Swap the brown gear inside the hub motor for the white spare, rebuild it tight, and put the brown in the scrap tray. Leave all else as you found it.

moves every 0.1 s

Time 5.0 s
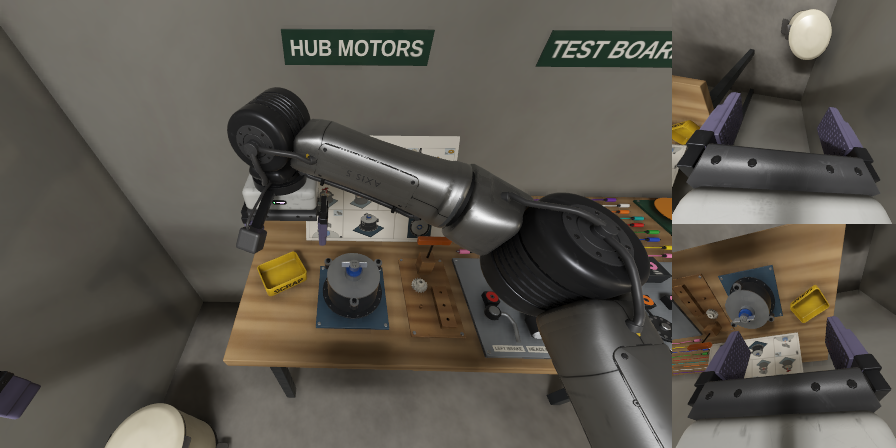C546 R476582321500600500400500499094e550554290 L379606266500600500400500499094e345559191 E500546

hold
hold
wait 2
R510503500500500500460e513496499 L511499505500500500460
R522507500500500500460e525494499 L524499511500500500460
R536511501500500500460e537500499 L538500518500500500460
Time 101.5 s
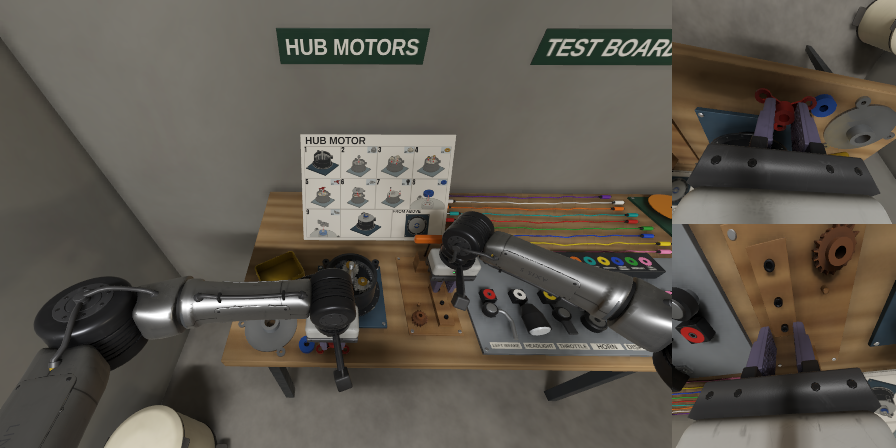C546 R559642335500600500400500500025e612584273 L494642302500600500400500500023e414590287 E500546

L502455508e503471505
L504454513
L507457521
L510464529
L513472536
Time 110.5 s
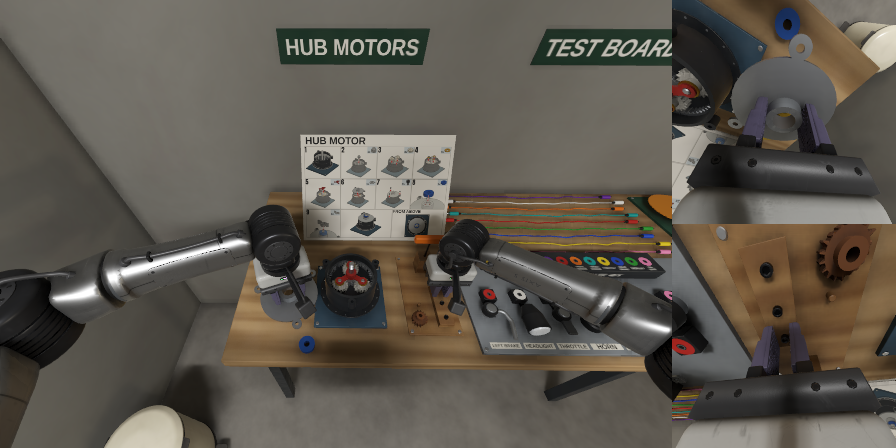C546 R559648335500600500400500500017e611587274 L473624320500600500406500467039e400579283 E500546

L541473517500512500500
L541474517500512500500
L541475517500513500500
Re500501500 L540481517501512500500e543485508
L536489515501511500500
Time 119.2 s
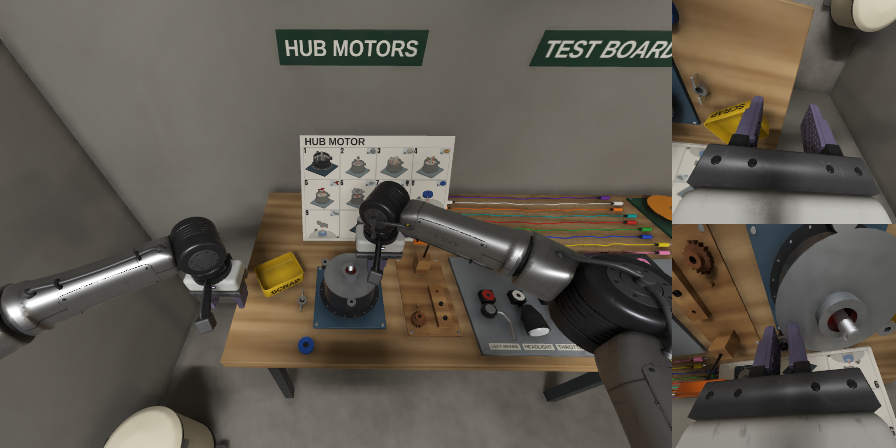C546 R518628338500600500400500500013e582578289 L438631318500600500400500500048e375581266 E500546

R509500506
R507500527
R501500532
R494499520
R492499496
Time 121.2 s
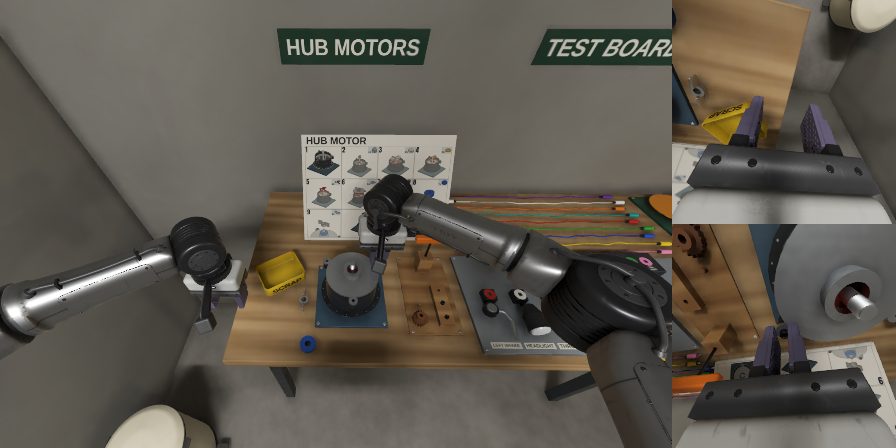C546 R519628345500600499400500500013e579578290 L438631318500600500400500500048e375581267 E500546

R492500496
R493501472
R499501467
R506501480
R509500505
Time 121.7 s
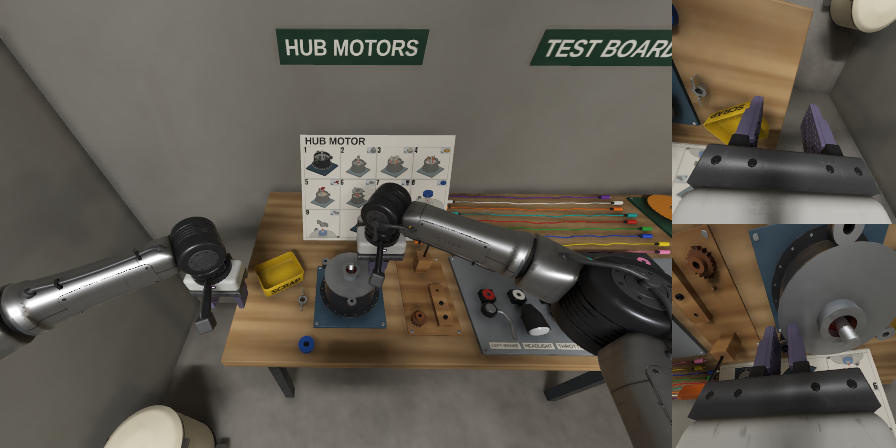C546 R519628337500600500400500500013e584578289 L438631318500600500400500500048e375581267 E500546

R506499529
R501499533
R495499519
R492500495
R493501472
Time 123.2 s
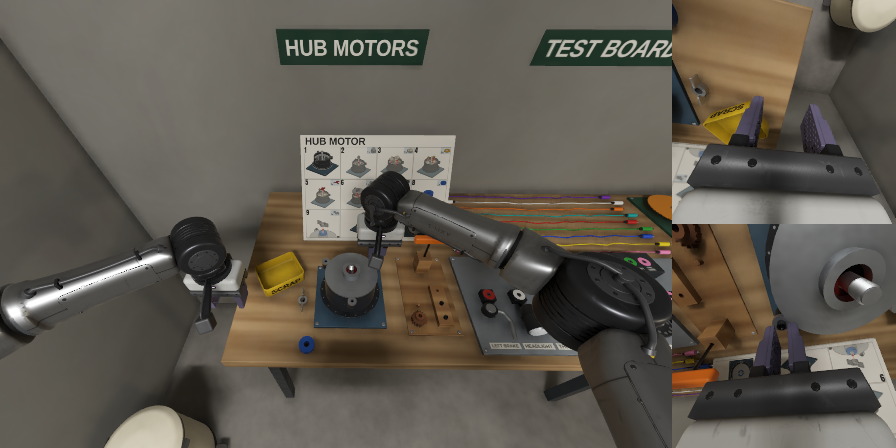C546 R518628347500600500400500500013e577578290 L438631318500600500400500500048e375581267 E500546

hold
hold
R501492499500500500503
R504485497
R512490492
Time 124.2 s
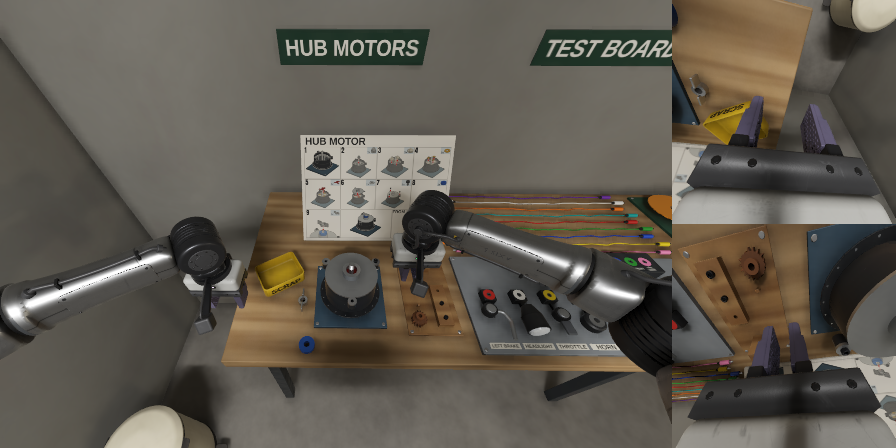C546 R538630332500600500400500500016e599579282 L438631318500600500400500500048e375581266 E500546

R539517471
R538517471
R536521473
R531524477
R519525485e515507485
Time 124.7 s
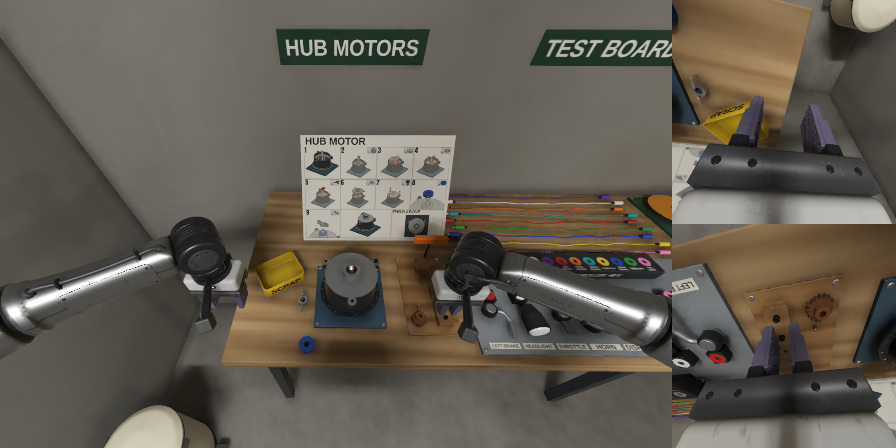C546 R557641318500600500400500500016e619583268 L438631318500600500400500500048e375581267 E500546

R508523493e505506494
R502516498
R501509500
R501504500
hold
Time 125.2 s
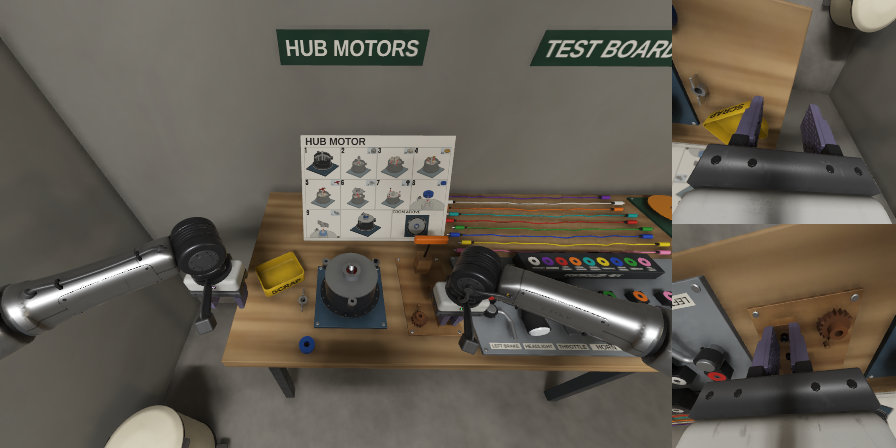C546 R559648317500600500400500500016e620586266 L438632318500600500400500500048e375581267 E500546

hold
hold
hold
R500500500500500500484
hold
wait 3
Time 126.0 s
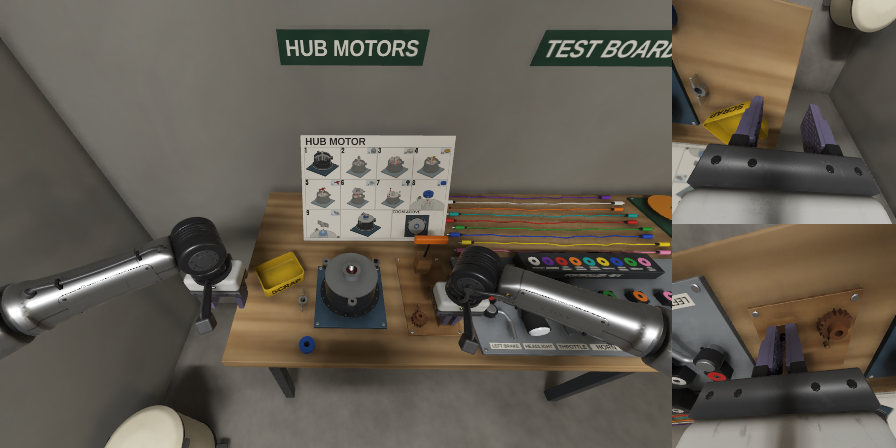C546 R559648317500600500400500500009e620586266 L438632318500600500400500500048e375581267 E500546

hold
R499493500
R499482500
R492471501
R481464501
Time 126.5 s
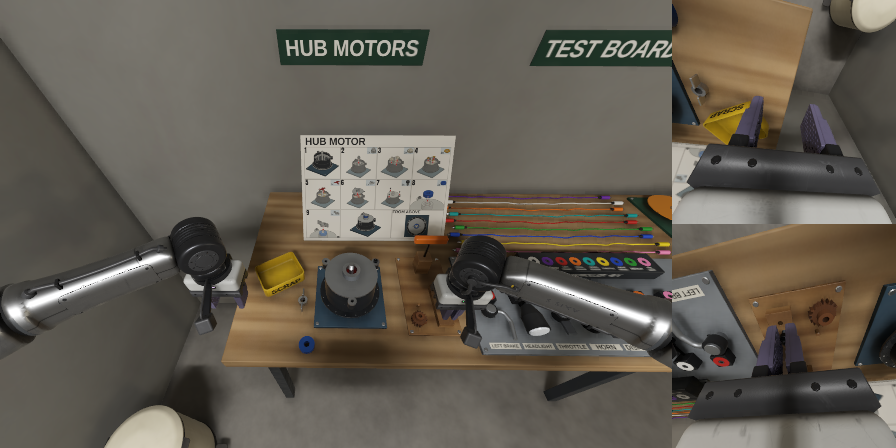C546 R556639317500600500400500500008e620583266 L438632318500600500400500500048e375581267 E500546

R467466500
R455475500
R449482500
R447487500e463493527
R447489500e460491526
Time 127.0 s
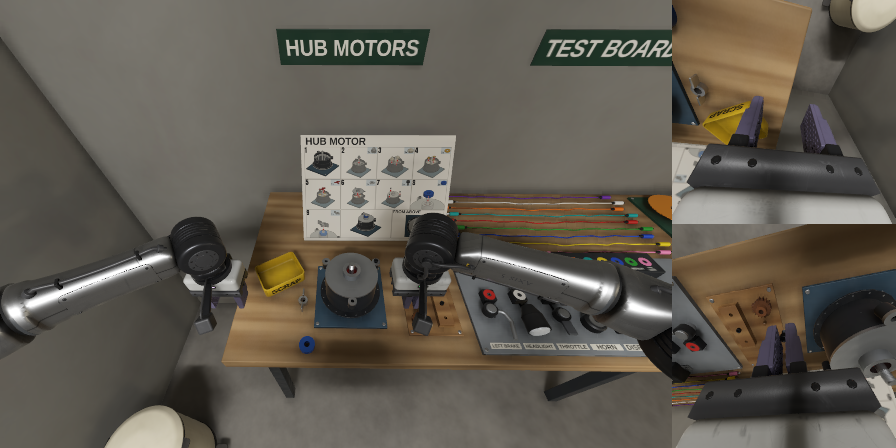C546 R530627317500600500400500500008e605578278 L438631318500600500400500500048e375581267 E500546

R447489500e460493523
R448488500e460496520
R451489500
R461494500
R475500500
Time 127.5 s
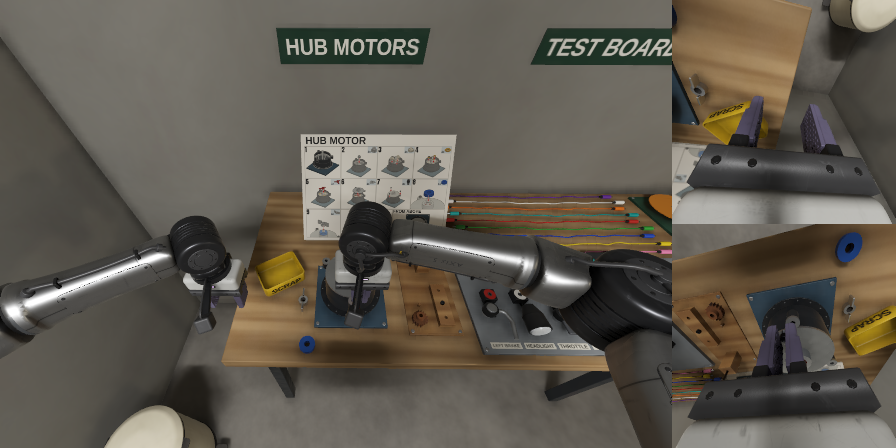C546 R505621316500600500400500500008e584575289 L438631318500600500400500500048e375581267 E500546

R488505500
R497507500
R500506500
hold
hold
hold
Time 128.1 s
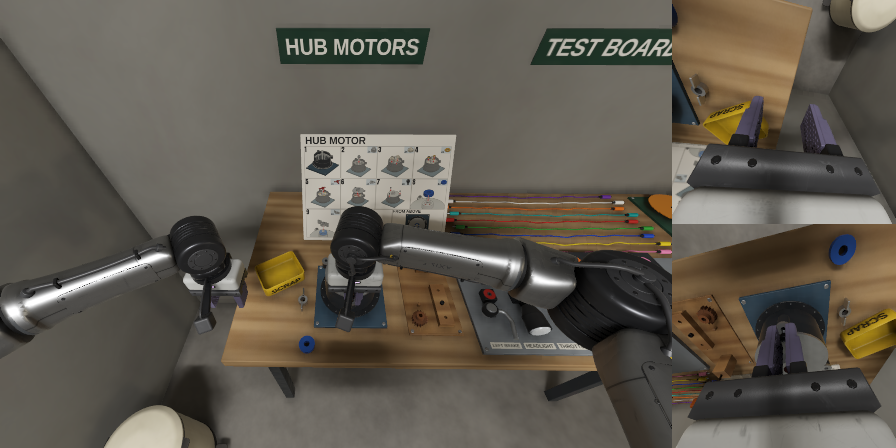C546 R504624316500600500400500500008e581576289 L438631318500600500400500500048e375581267 E500546

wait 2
R500501500
R501503500
R501505500
R500505500
R499504500
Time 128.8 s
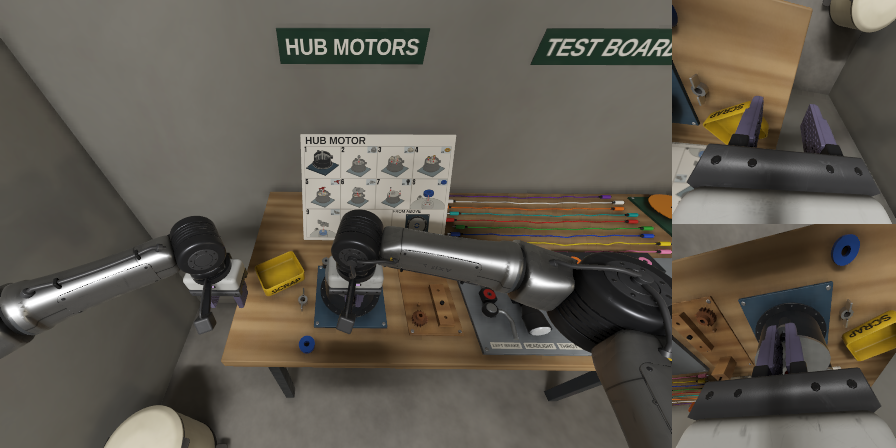C546 R503626316499600500400499500009e581577289 L438631318500600500400500500048e375581267 E500546

R500503500
R501502500
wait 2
R501502500500500500510
R501502500500500500505
hold
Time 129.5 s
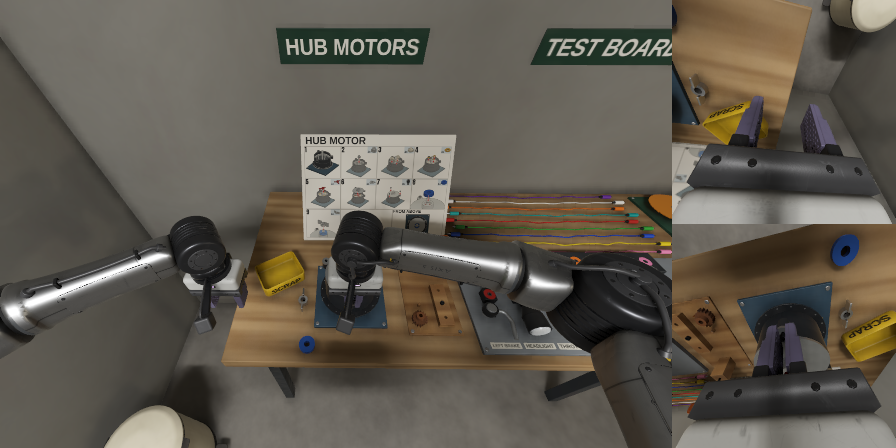C546 R504626316500600500400500500012e581578289 L438631318500600500400500500048e375581267 E500546

hold
hold
hold
R497500500
R494501500
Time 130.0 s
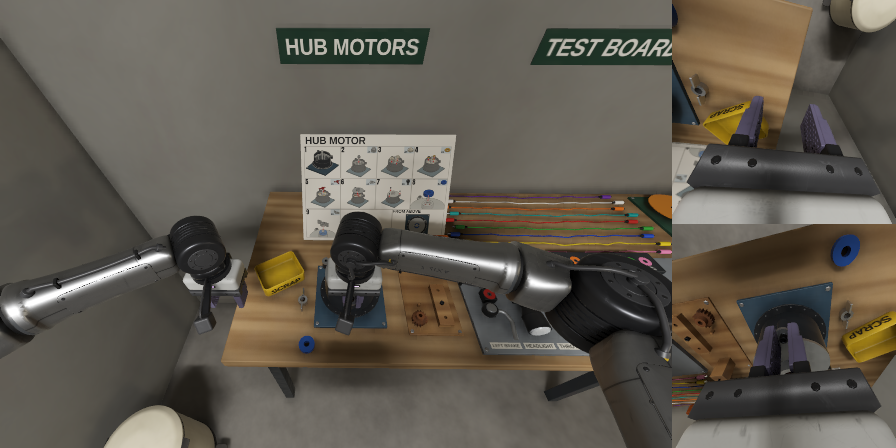C546 R503627316500600500400500500014e580578289 L438631318500600500400500500048e375581267 E500546

R494502495
R495502486
R499501484
R506501489
R509500506
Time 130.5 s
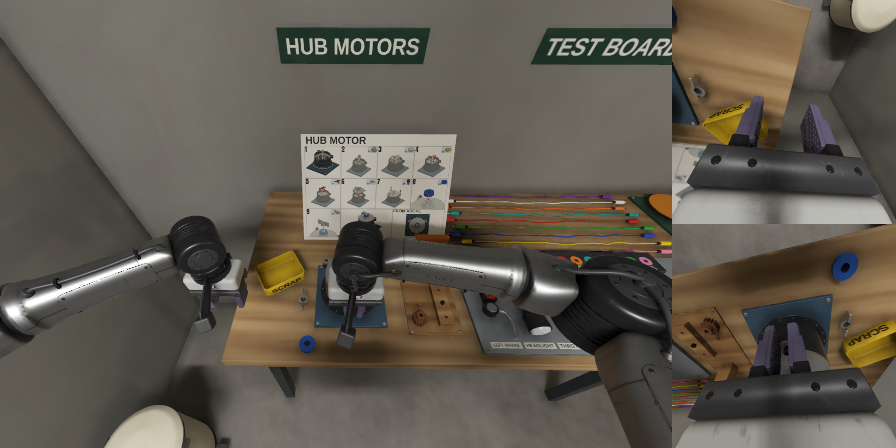C546 R504627312500600500400500500014e582578289 L438631318500600500400500500048e375581267 E500546

R507500528
R501499533
R494499520
R492500496501500499500
R494501472
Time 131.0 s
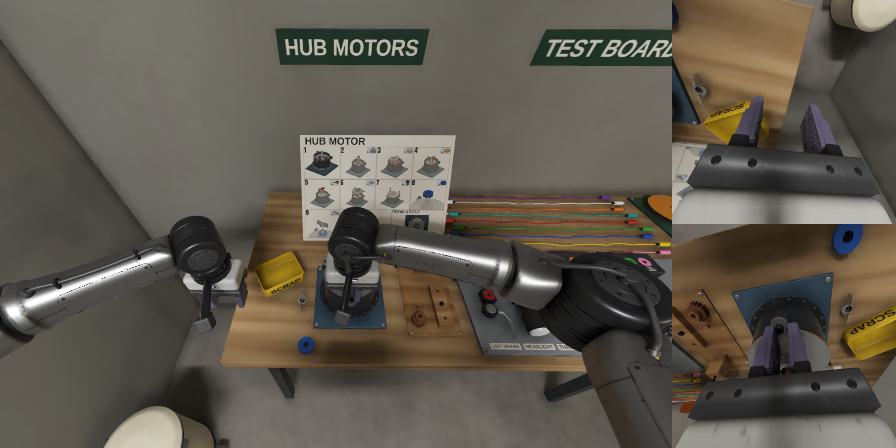C546 R503627319501600500400501500014e578578290 L438631318500600500400500500048e374581266 E500546

R499500467
R506500480
R509500504
R506500528
R501500533
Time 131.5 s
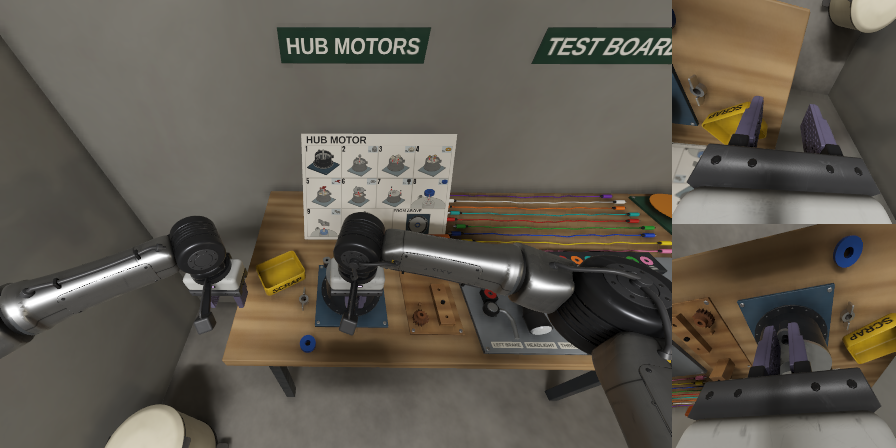C546 R504627318500600500400500499014e582578289 L438631318500600500400500500048e375581267 E500546

R495500519
R492500496
R493500472
R499500468
R506500481
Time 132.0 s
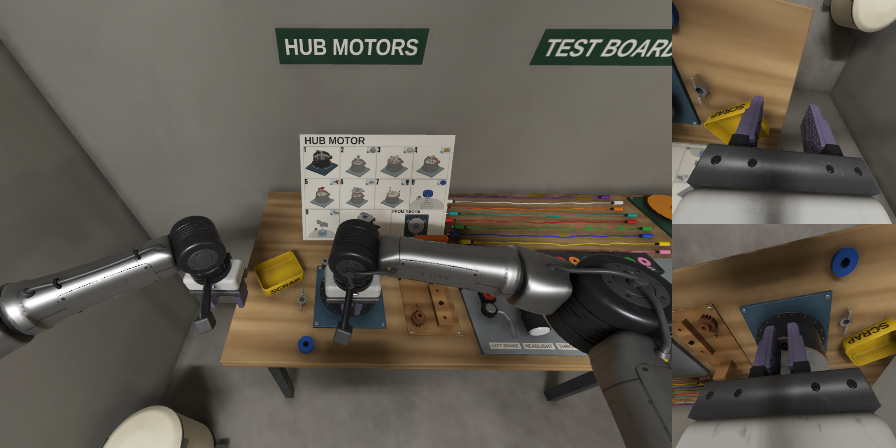C546 R503627313501600501400501500013e581578289 L438631318500600500400500500048e374581266 E500546

R509500504
R506500528
R501500533
R495500520
R492500496
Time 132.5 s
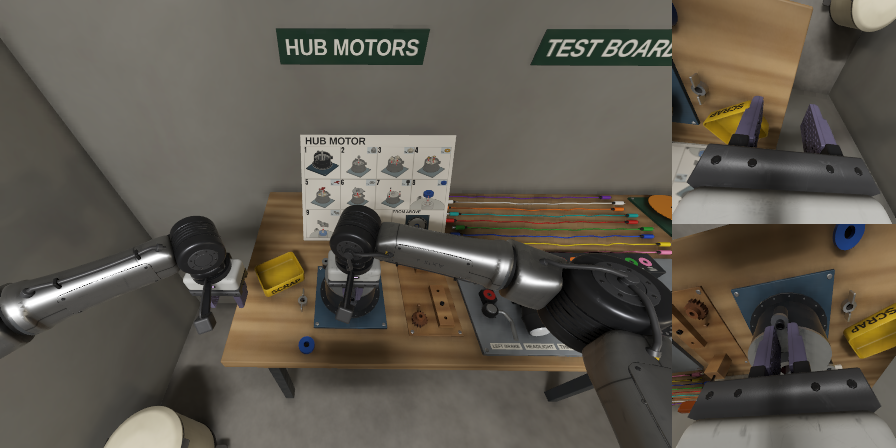C546 R503627321500600500400500500013e579579290 L438631318500600500400500500048e375581266 E500546

R493500472
R499500467e511496497
R506501480
R509500504
R507500528
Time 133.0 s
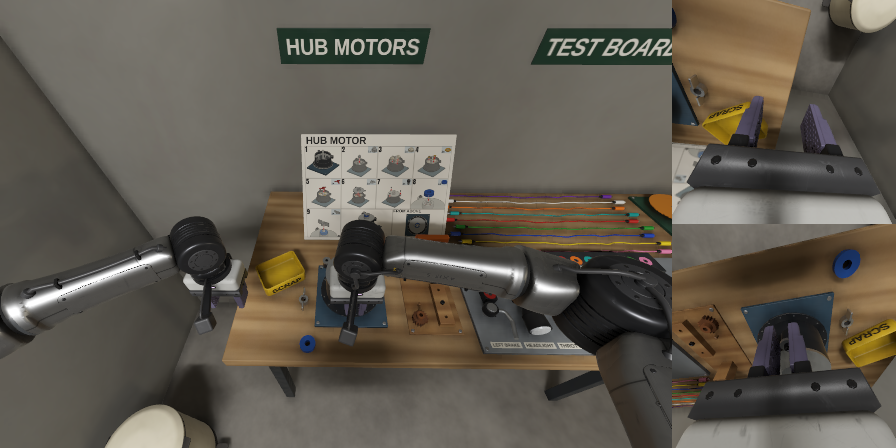C546 R504628314500600500400500499014e583578289 L438631318500600500400500500048e375581267 E500546

R501499533
R494499520
R492499496
R494500472
R499501467
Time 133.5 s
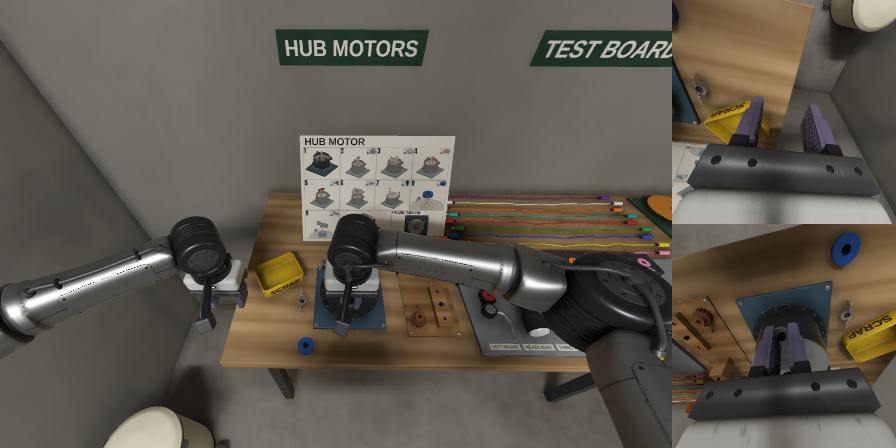C546 R503627315501600501400501500014e579578289 L438631318500600500400500500048e374581266 E500546

R506501480
R509501503
R507500527
R503500533
R500499521
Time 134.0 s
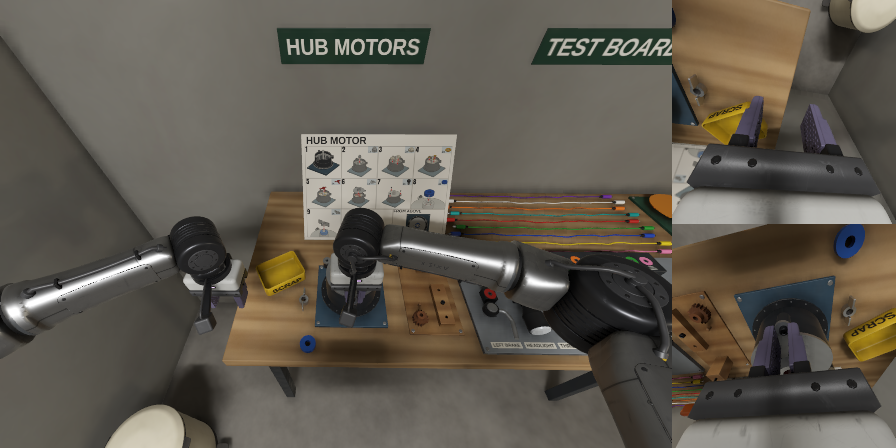C546 R504628320500600499400500499013e581578290 L438631318500600500400500500048e375581267 E500546

R498499508
hold
hold
hold
hold
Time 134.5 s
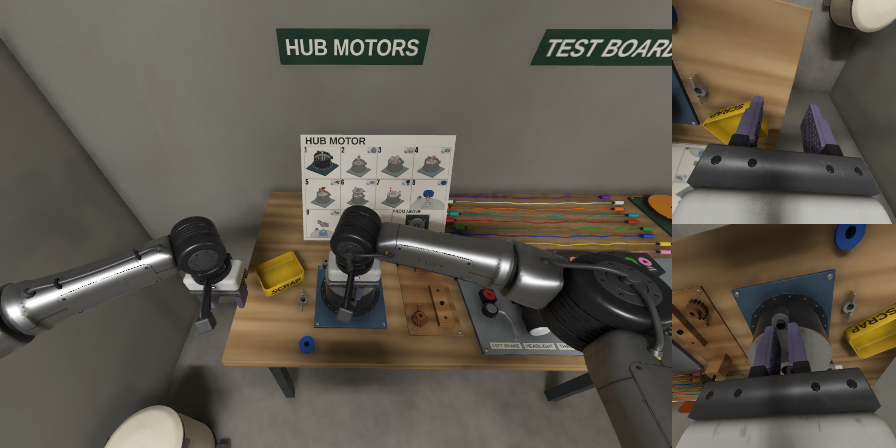C546 R504628321500600500400500500013e579578290 L438631318500600500400500500048e375581267 E500546

hold
hold
R501491500500500500503
R504482500
R513483501
R523491502
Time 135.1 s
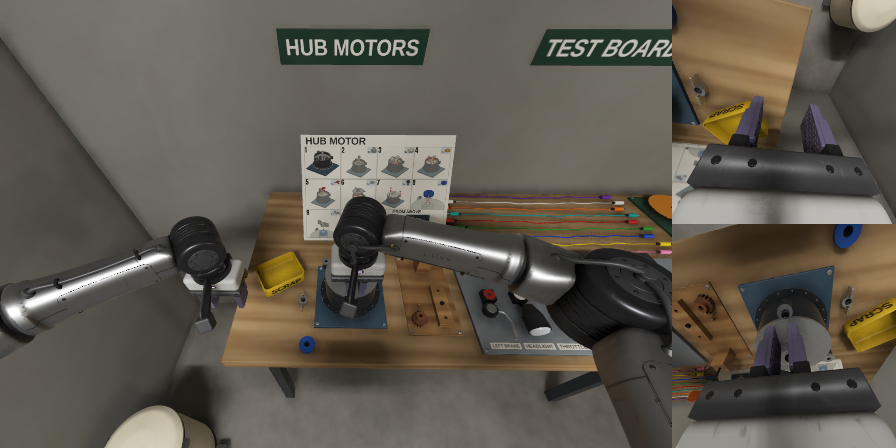C546 R506622321500600500400500500015e581575289 L438631318500600500400500500048e375581266 E500546

R534502502
R542511503
R546516503
R546516503
R546516503
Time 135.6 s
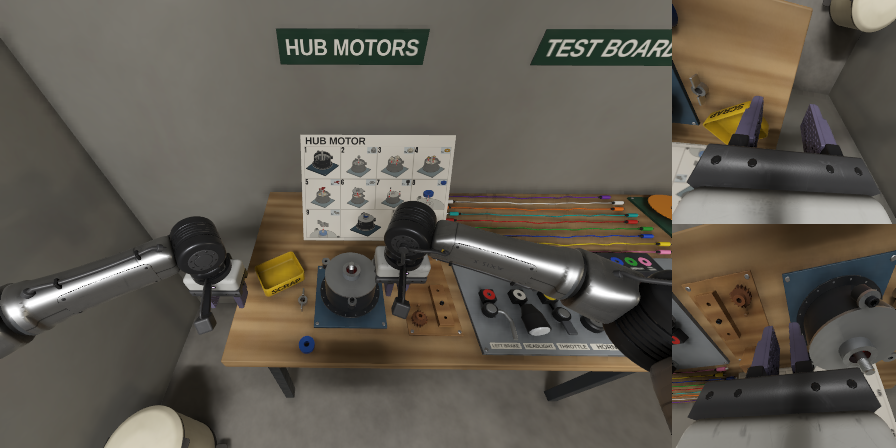C546 R528627323500600500400500500016e599578282 L438631318500600500400500500048e375581267 E500546

R546517503
R546517503
R545518504
R540522503
R533526502e516506486
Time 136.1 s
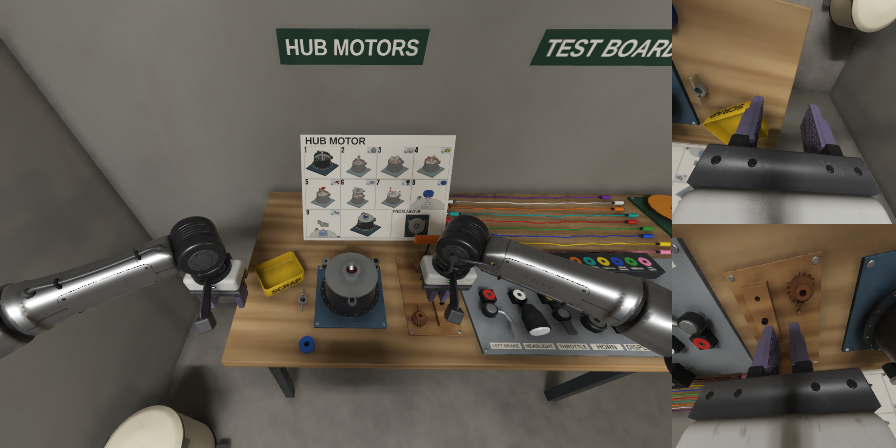C546 R553637325500600500400500500016e614582272 L438631318500600500400500500048e375581267 E500546

R520525501
R509521501
R502514501
R500508500
R500503500
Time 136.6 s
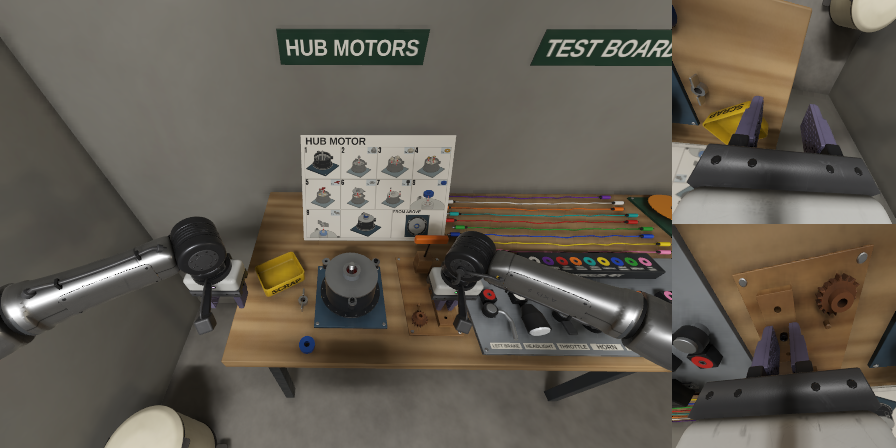C546 R559647326500600500400500500016e616586270 L438631318500600500400500500048e375581267 E500546

R500501500
hold
hold
hold
R500500500500500500484
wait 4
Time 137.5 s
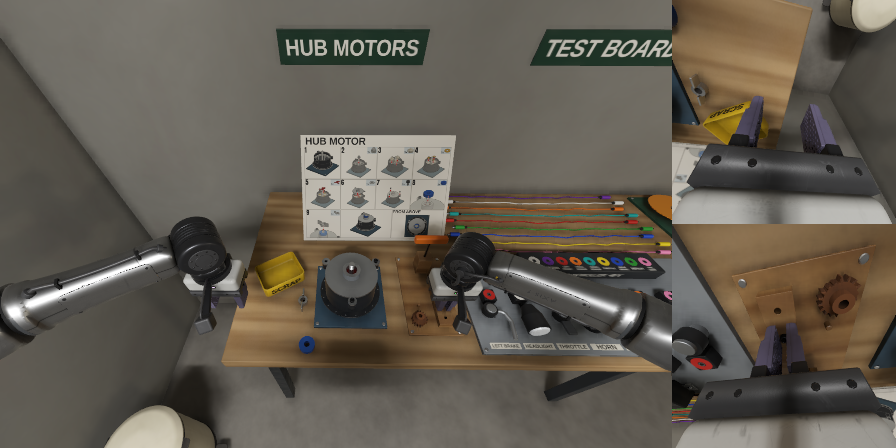C546 R558648326500600500400500500009e616586270 L438631318500600500400500500048e375581267 E500546

hold
R500493500
R499482500
R493471502
R482464505
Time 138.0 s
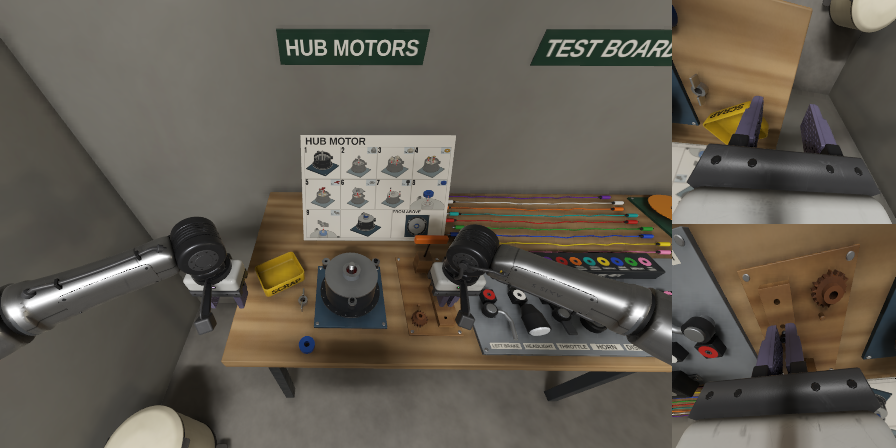C546 R557641326500600500400500500009e616583270 L438631318500600500400500500048e375581267 E500546

R469464508
R459471510
R454478511
R451482512
R450485512
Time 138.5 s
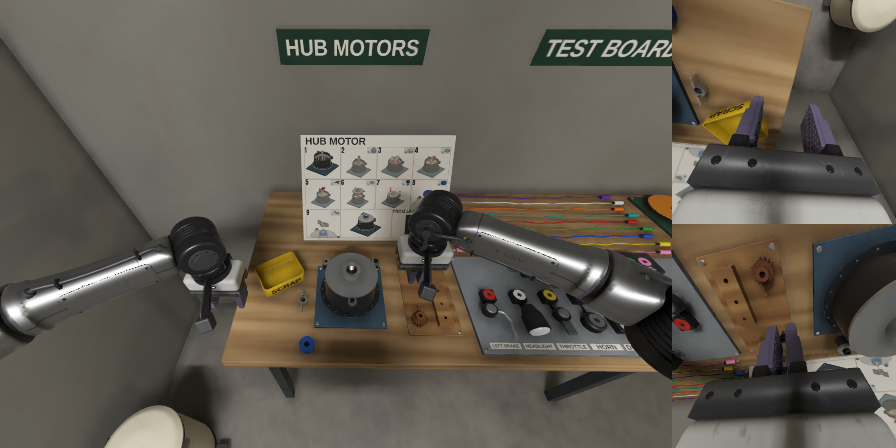C546 R535625331500600500400500500009e600577282 L438631318500600500400500500048e375581267 E500546

R450485512
R451485512
R451485512
R450485512
R450487512
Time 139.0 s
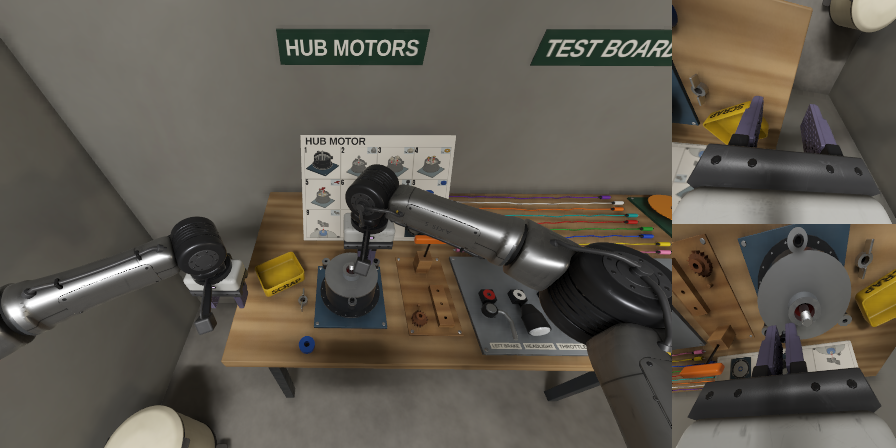C546 R508617338500600500400500500009e575573291 L438631318500600500400500500048e375581267 E500546

R454494511
R460504509
R471514506
R484521503
R495520502
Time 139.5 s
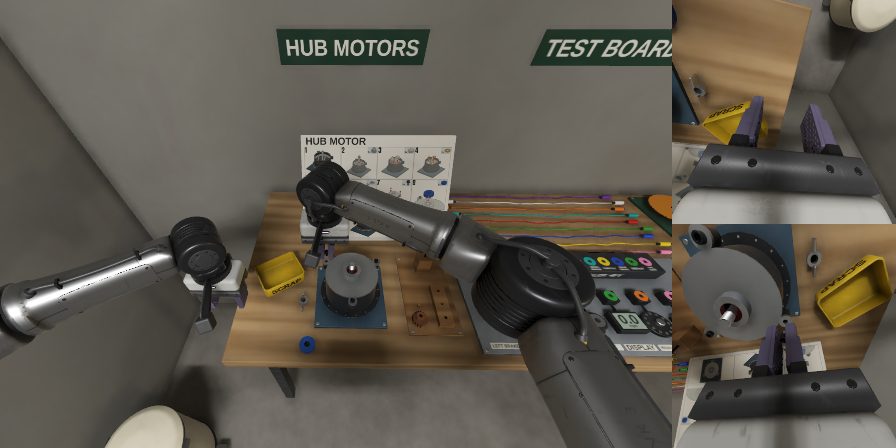C546 R489621341500600500400500500009e555575293 L438631318500600500400500500048e375581267 E500546

R499513501
R500506500
R500502500
hold
hold
hold
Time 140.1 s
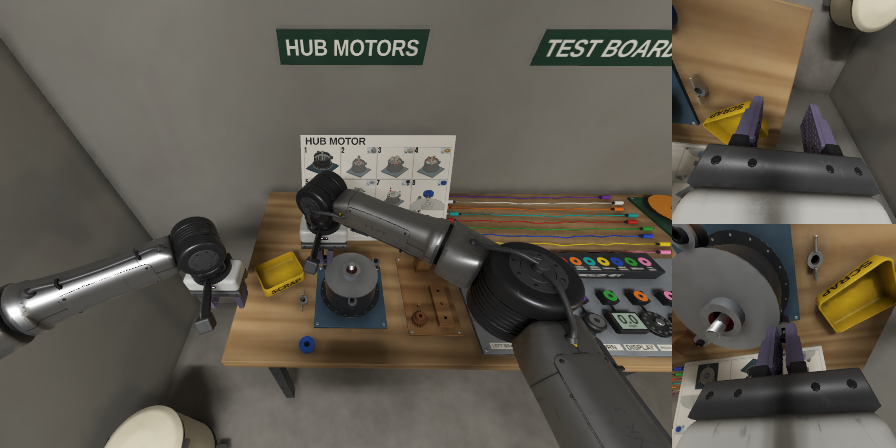C546 R489624342500600500400500500009e554577293 L438631318500600500400500500048e375581267 E500546

hold
R500501500
R501502500
R501504500
R500505500
R500505500
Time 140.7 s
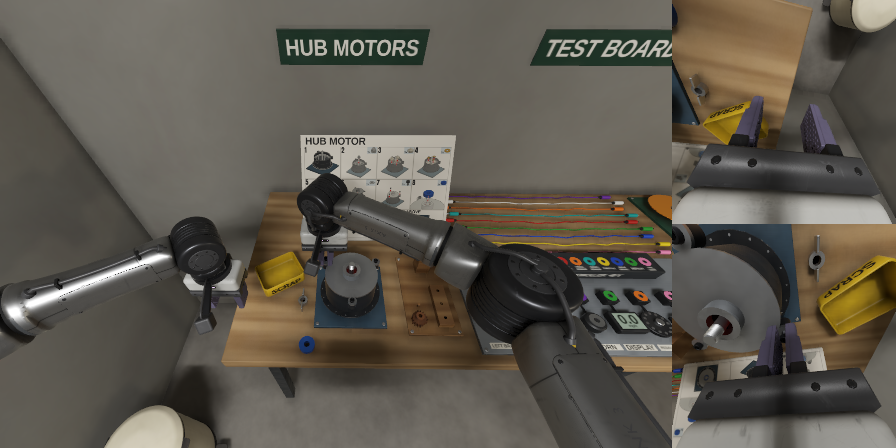C546 R489626342500600500400500500009e554578293 L438631318500600500400500500048e375581267 E500546

R500504500
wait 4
R500501500500500500510
R500501500500500500505
hold
hold
hold
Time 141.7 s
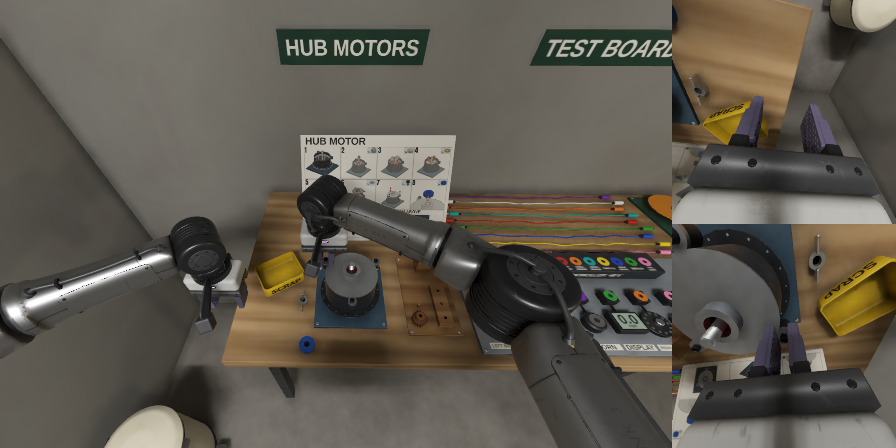C546 R489627342500600500400500500014e554578293 L438631318500600500400500500048e375581267 E500546

hold
R498500500
R495502500
R494502495
R495502486
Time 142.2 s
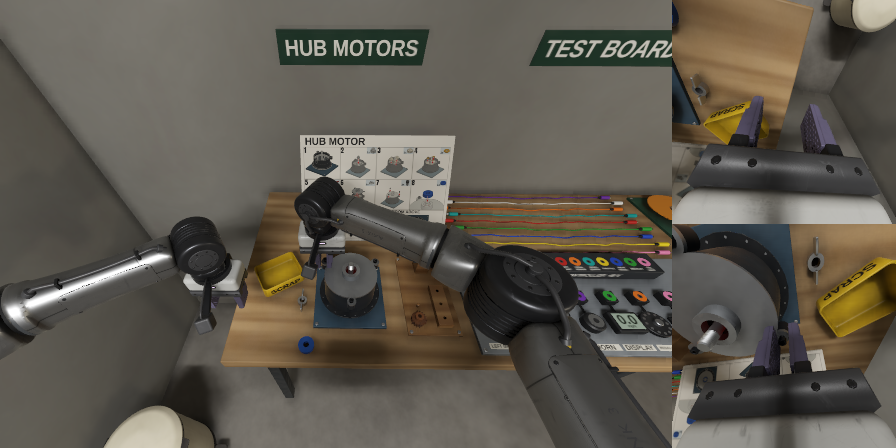C546 R488628341501600500400501500015e553578293 L438631318500600500400500500048e374581266 E500546

R499501484
R506501489
R509500506
R507500528
R501499533
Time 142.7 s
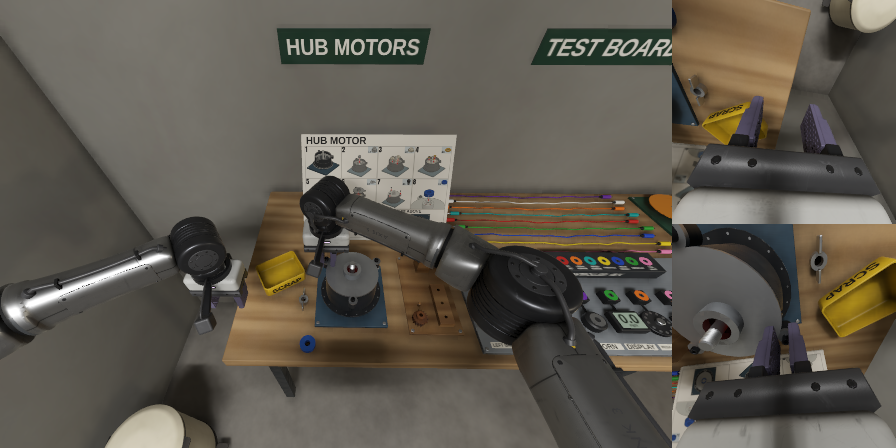C546 R490628344500600500400500499014e555579293 L438631318500600500400500500048e375581267 E500546

R494499519
R491500495
R494501472
R499500467
R506500480
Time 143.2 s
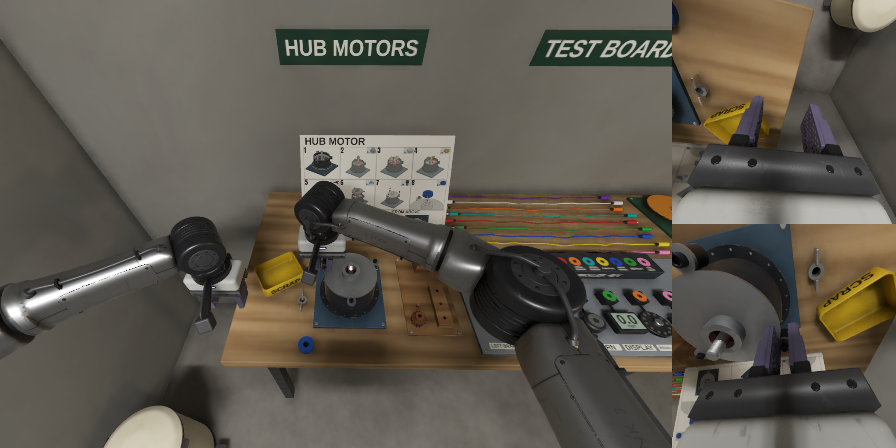C546 R488628337500600500400500499014e556578293 L438631318500600500400500500048e375581267 E500546

R509500505
R506500529
R501500532
R494499518
R491499496
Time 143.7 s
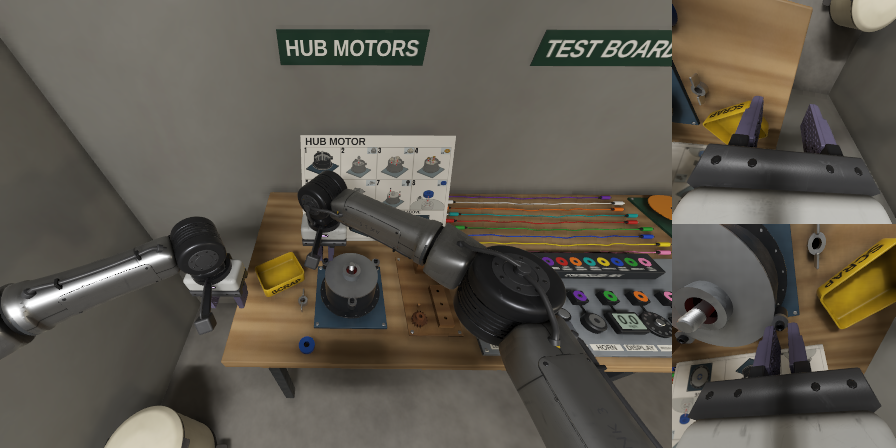C546 R488628346500600500400500500015e550578293 L438631318500600500400500500048e375581266 E500546

R493500472
R499501467
R506501481
R509501505
R507500528
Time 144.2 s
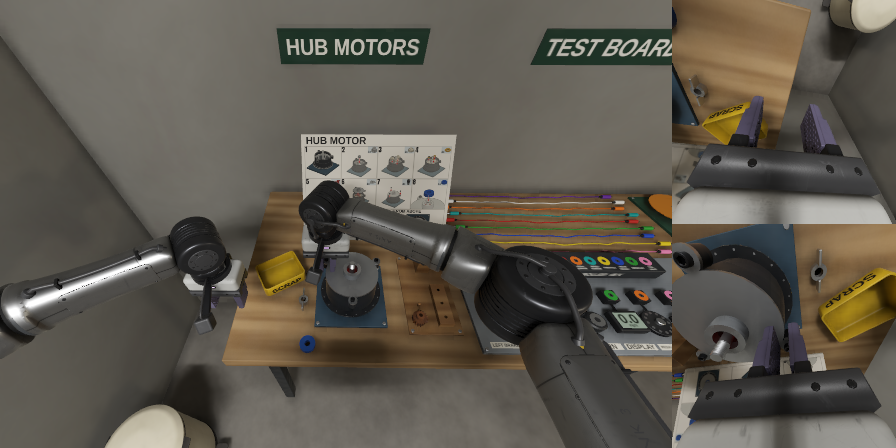C546 R490628340500600500400500499015e558578293 L438631318500600500400500500048e375581267 E500546

R501499532
R494499519
R491499496
R494500472
R499501467
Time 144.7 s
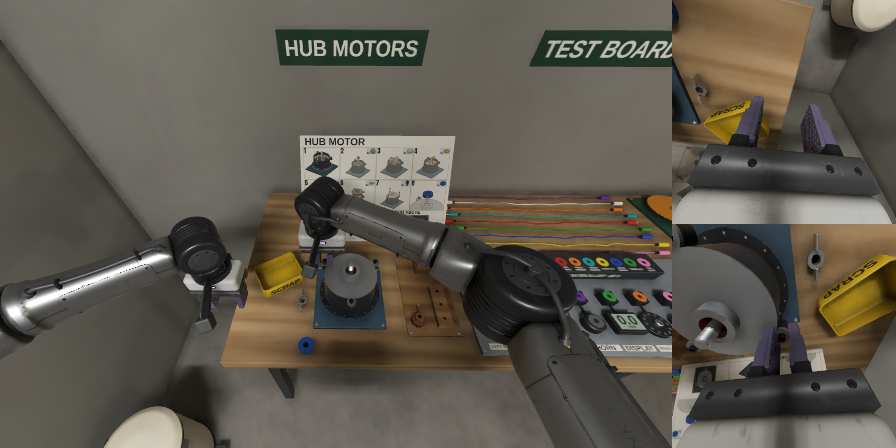C546 R488628340501600501400501500014e553578293 L438631318500600500400500500048e375581266 E500546

R506501480
R509500505
R507499528
R501499533
R494500519
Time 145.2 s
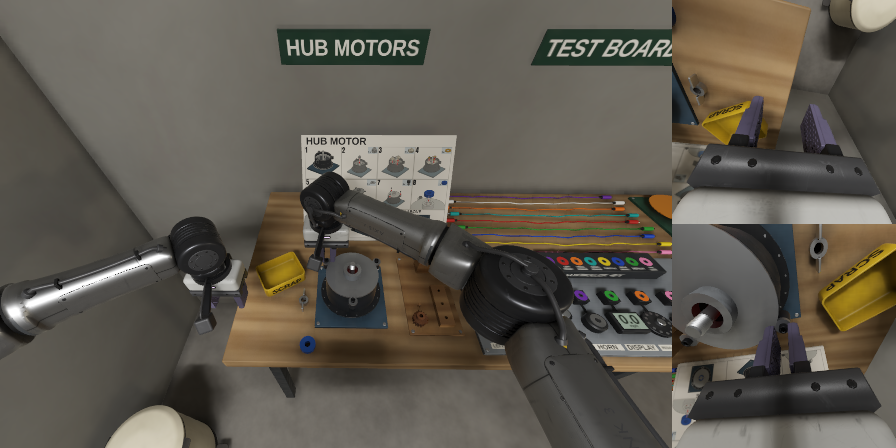C546 R489628346500600500400500500014e552578293 L438631318500600500400500500048e375581266 E500546

R491500495
R493500472
R499500467
R506501480
R509501504
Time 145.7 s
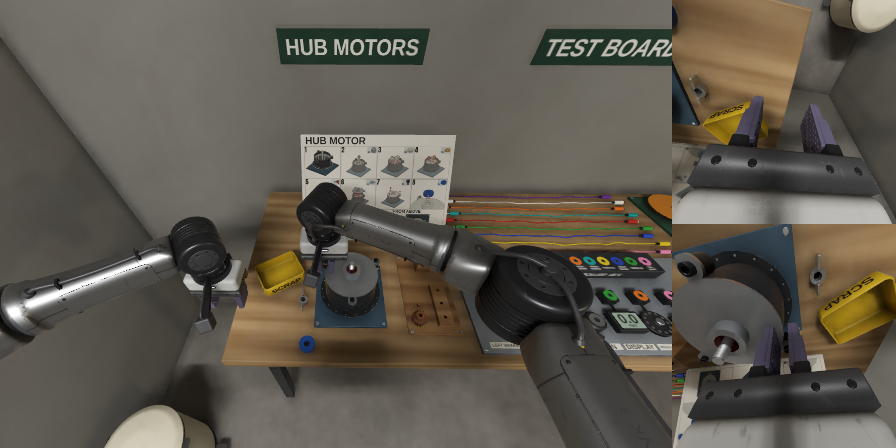C546 R489628337500600500400500499014e558578293 L438631318500600500400500500048e375581267 E500546

R507500528
R503499533
R499499521
R498499508
R498500501
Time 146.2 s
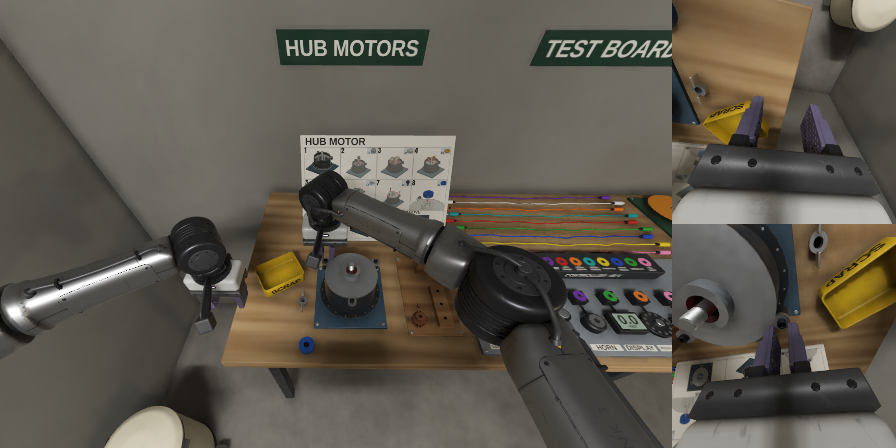C546 R489628347500600500400500500014e550578293 L438631318500600500400500500048e375581266 E500546

hold
hold
hold
hold
hold
R503490500500502500521
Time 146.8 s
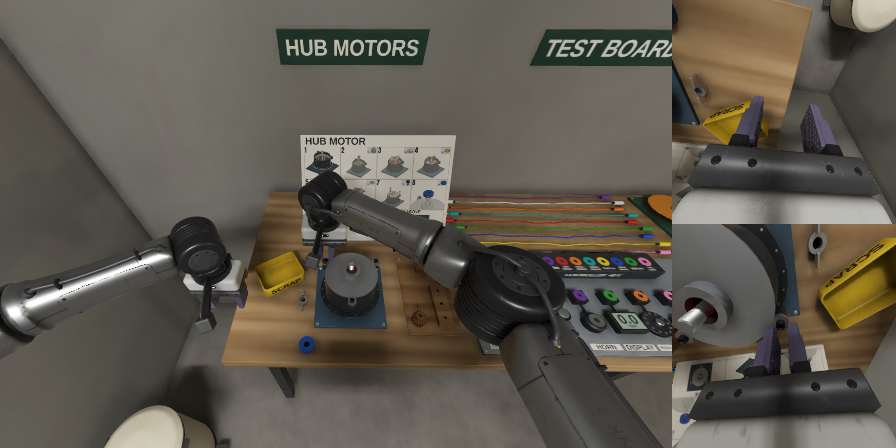C546 R489628347500600500400500500014e550578293 L438631318500600500400500500048e375581267 E500546

R508480501500505500500
R520478502500514500500
R533481503500524500500
R544486504500531500500
R548491505500534500500
